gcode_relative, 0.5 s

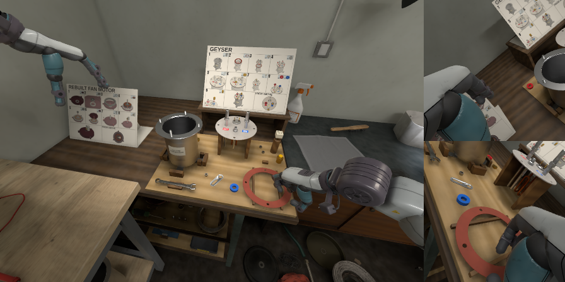R 583 -187 57, 0 0 -100, 78 63 0, 22, tips 24 29 133, 25 87 135, 9 54 93. L 628 502 380, 1 0 -100, -98 20 -1, 119, tips 21 14 152, 30 -130 154, 6 -130 154. Base. Head 11 40. Camera 227 16 579, 76 14 -64, 19 -98 0

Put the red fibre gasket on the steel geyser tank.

T1 G91 G1 X3.1 Y4.9 Z-32.4 A0.0 B0.0 C0.0 S21.8
